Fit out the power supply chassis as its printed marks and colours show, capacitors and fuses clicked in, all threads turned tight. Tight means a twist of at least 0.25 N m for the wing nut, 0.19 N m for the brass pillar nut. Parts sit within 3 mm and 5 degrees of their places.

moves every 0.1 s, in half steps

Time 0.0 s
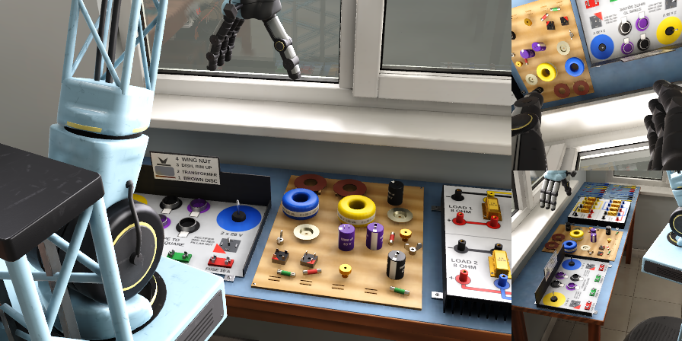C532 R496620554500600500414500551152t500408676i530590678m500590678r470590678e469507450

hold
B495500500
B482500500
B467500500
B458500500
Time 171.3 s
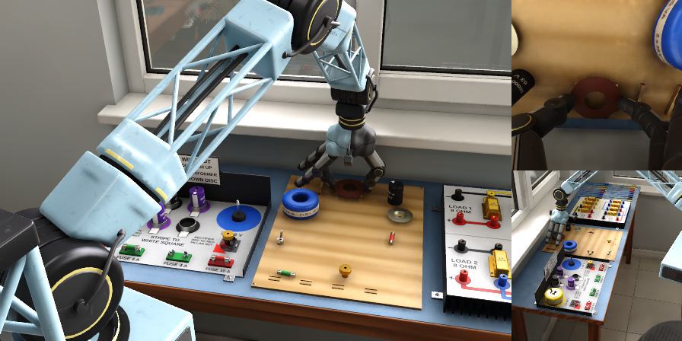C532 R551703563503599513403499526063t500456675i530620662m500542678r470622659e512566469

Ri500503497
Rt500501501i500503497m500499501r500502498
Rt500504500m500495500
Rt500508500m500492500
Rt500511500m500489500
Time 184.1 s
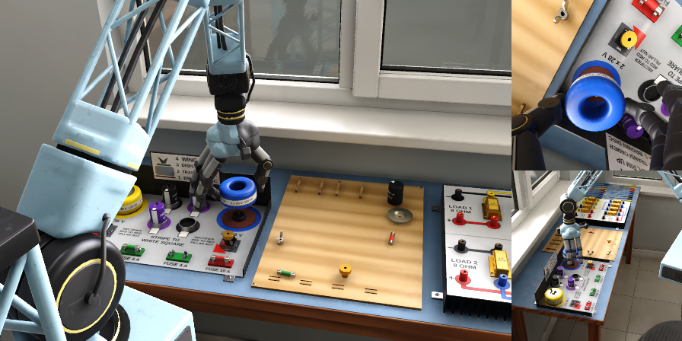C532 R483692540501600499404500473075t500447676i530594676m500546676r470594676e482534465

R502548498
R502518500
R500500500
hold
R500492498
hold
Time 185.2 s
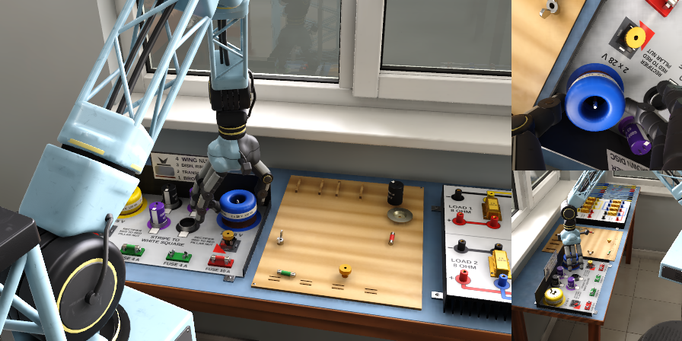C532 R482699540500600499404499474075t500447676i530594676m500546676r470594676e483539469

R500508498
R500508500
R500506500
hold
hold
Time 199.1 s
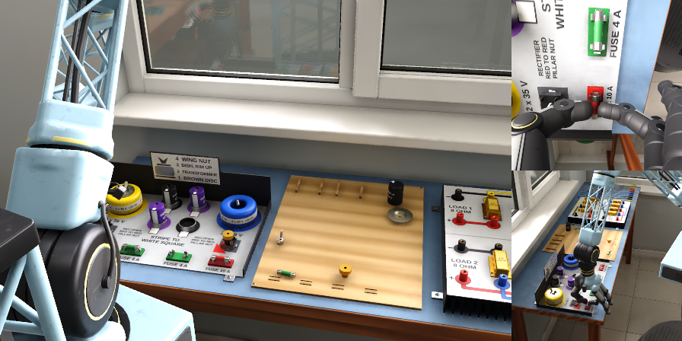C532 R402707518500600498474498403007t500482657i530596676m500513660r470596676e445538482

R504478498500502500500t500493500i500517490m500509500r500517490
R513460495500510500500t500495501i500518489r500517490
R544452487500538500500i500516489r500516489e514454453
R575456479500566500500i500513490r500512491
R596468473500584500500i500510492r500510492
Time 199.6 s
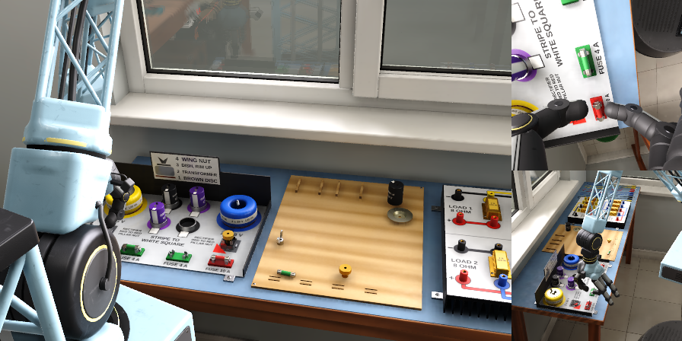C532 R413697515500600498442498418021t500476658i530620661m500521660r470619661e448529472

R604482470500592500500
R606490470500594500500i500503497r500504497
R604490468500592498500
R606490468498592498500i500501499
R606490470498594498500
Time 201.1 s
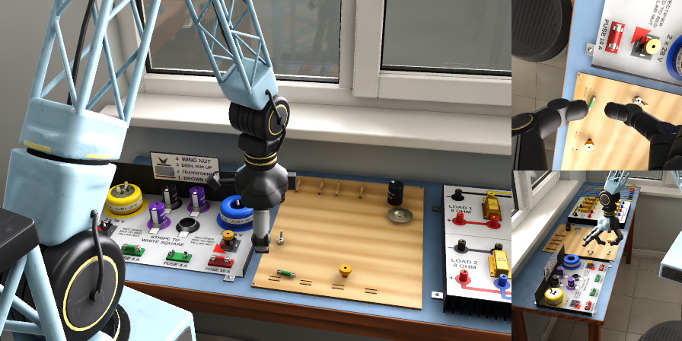C532 R500688490499600501515499599021t500476658i530625657m500521660r470625657e467517449

R569502482498560500500
R544508487498538500500
R521506494500518498500
hold
R498500500
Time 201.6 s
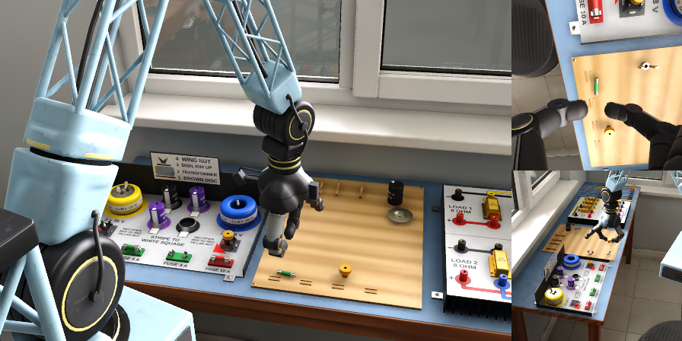C532 R508689488499600501539499592021t500476658i530625657m500521660r470625657e470518450

hold
hold
hold
R500518500500502500500
R502536500
R502550502500502500500
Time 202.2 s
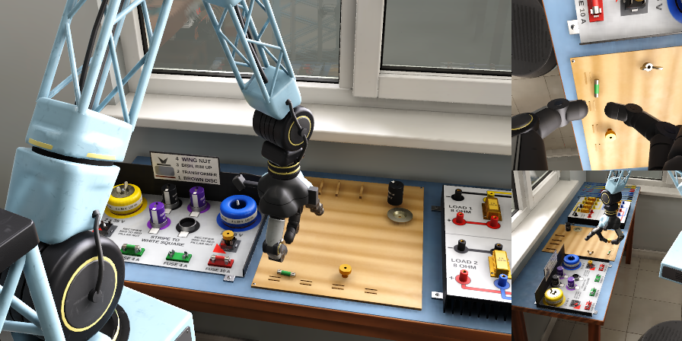C532 R508693488500600501540500592021t500476658i530625657m500521660r470625657e472521453

R500554500
R498556498
R500556498
R500548500500500500500
R500538500
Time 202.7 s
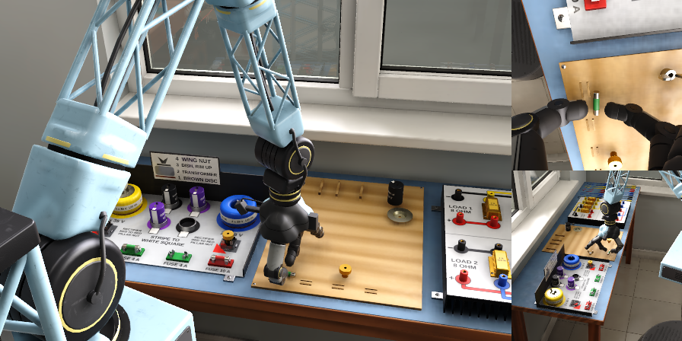C532 R508708488499600500540500592021t500476658i530625657m500521660r470625657e480530461

R500520500
Rt500500501
R500506500
hold
Rm500499500
Rt500503502m500495500
hold
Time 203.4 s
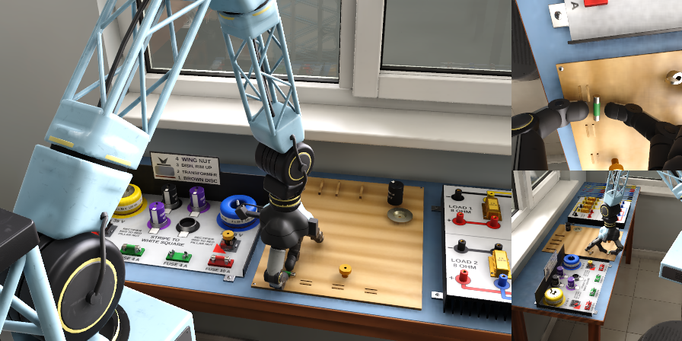C532 R508710488499600500540500592019t500478656i530625657m500520660r470625657e481532462

hold
Rt500503502m500496501
Rt500498502m500496501
Rm500495500
Rt500497501m500495500
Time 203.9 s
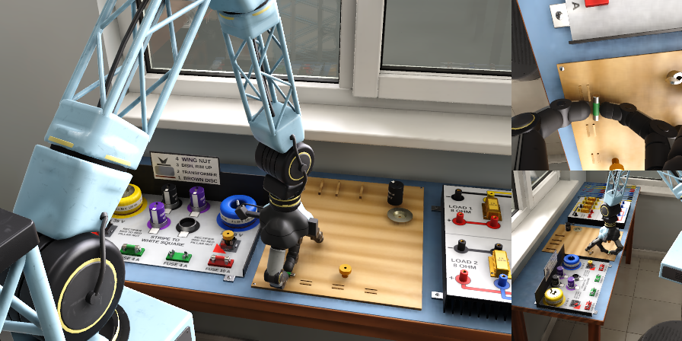C532 R508710488499600500540500592011t500479657i530624657m500513660r470625657e481532462

Rm500495500
Rm500495500
Rt500501501i500499501m500499499r500499501
Rt500503501i500496504m500497498r500496503
Rt500504500i500493506m500496497r500492506
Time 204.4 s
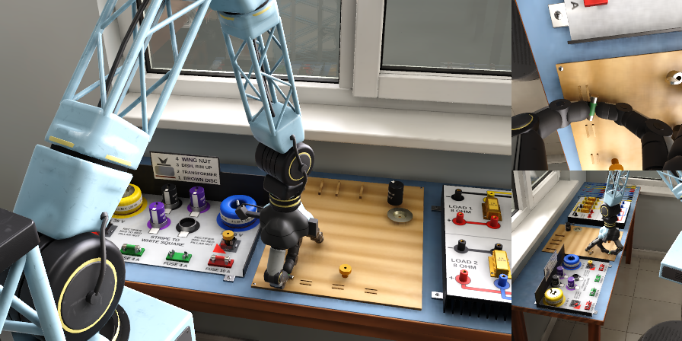C532 R508710488499600500540500592006t500479656i530624658m500508659r470624658e481532462

Ri500492506r500493506
Rt500505500i500492506m500495498r500492506
Ri500492506r500492506
Rt500506499i500492506r500492506
Ri500492506r500492506
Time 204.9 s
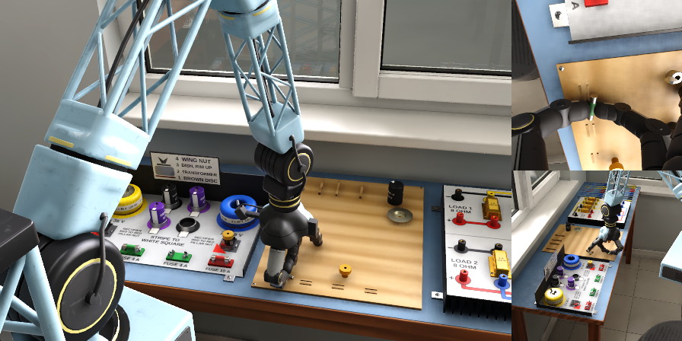C532 R508710488500600501540499592004t500480657i530616664m500506658r470617663e482532461

R500504502i500492505r500492506
R500500502i500492505
R500494502i500492505r500492505
R500488502i500492505r500492505
R500472500t500507498i500492505m500494498r500492505
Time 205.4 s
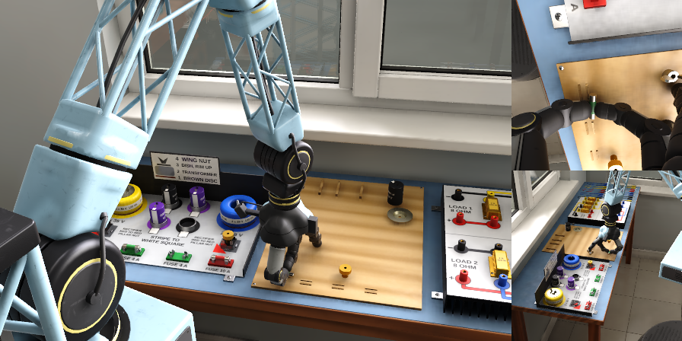C532 R508708488500600502540499592002t500481657i530609669m500507659r470609669e481530461

R498454500i500492505r500492505
R485430504i500492504m500493497r500492505
R467422510500498500500t500505497i500491504r500493504
R431454522502496498500
R399496534502494498500
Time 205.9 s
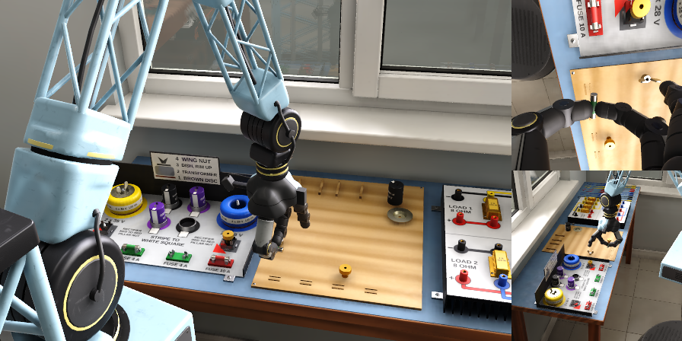C532 R500693491500600502539498592002t500482658i530596675m500507660r470599675e467520453

R385520539504492498500
R383522538504492498500
R383520536504492498500
R383520536504492498500
R389520535506492499500
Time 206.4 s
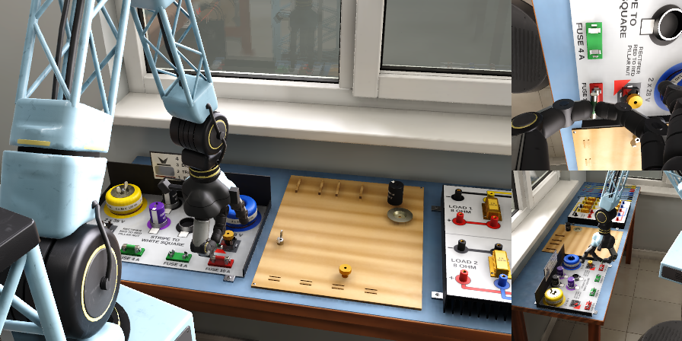C532 R468699501502600506532494594002t500482658i530595675m500507660r470598675e449521462

R401518533506494501500
R427520524504496500500
R454520515
R479514506
hold
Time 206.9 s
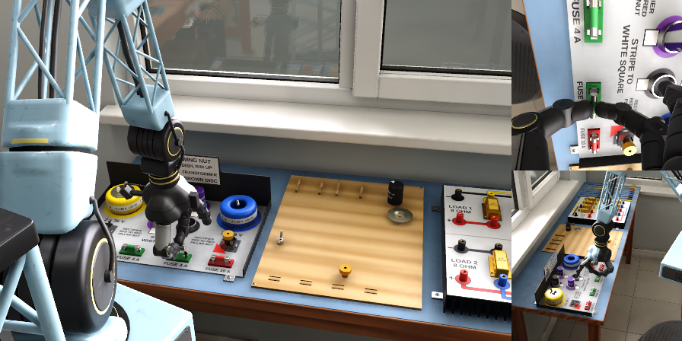C532 R451704507503600508529491595002t500482658i530595675m500507660r470598675e439525469

hold
hold
R502504502500494500500
R502506502500490500500
R502508502500492500500
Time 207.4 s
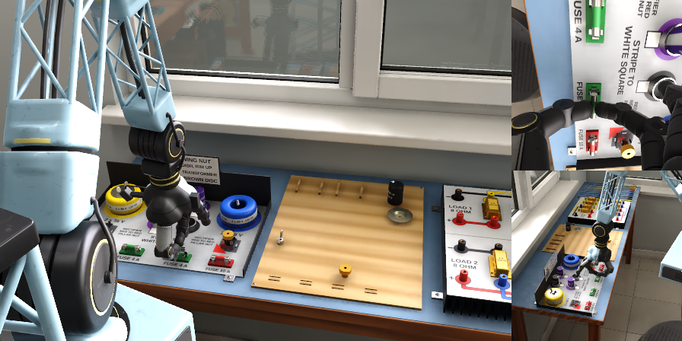C532 R451704507502600509525491596002t500482658i530595675m500507660r470598675e440525469

R500508500
R500508500
R500506500
hold
hold
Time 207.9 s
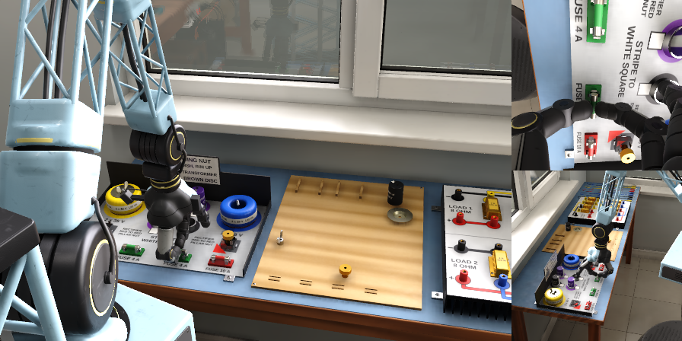C532 R451706507502600509524491597002t500482658i530595675m500508660r470598675e441526470

R500508498t500507495i500501500m500491495
R500516498t500511492i500504499m500484490r500501499
R500520500t500514491i500502500m500478486
R500522500i500498501r500499500
R500518500i500494503r500497501
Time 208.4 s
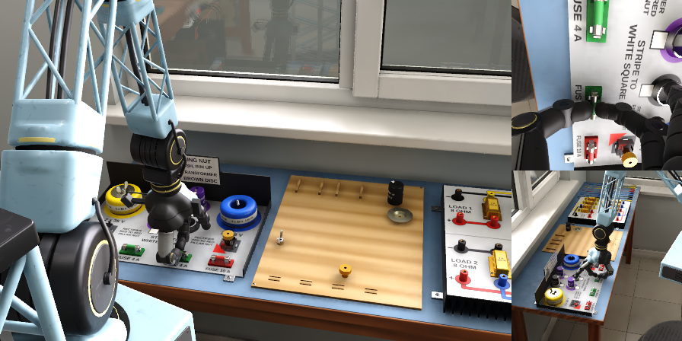C532 R451708507502599510525490596002t500483657i530602673m500508659r470598675e443528472

Rt500514493i500494503m500478485
R500508500i500493503r500497501
R500502500
R500500500
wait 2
R500500500t500507496i500497502m500488493
